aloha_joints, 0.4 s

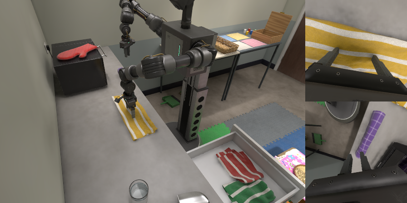R joints 136 52 -127 142 -70 17 50, 356 -334 1112, 0 0 -100, 83 56 0, 24. L joints 98 13 -122 97 -60 5 -8, 516 130 930, 0 0 -100, -1 -100 0, 100. Torso joints 807. Camera 780 1005 1739, -34 -70 -63, -90 44 0
[1.718, 0.229, -2.128, 1.686, -1.039, 0.085, -0.146, 0.91, 2.379, 0.910, -2.221, 2.485, -1.216, 0.302, 0.875, 0.22, 0.807]

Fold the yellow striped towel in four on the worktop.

[1.712, 0.228, -2.130, 1.681, -1.035, 0.080, -0.149, 0.91, 2.379, 0.909, -2.221, 2.485, -1.216, 0.302, 0.874, 0.22, 0.807]
